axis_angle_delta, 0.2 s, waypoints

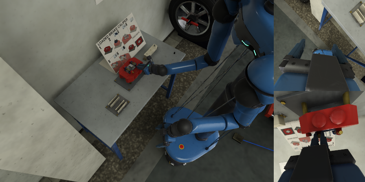R 485 -303 130, 70 -51 -50, 59 81 0, 11. L 369 250 203, 48 0 -88, 0 -100 0, 94. Base. Camera 471 532 1274, 2 -48 -88, -100 -1 -2

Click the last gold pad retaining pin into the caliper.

right position: -0.1 0.1 0.0; rotation: -0.41 -0.57 -0.71 0.4; gripper: 2.4
left position: 0.0 0.0 0.0
base: 0.0 0.0 0.0
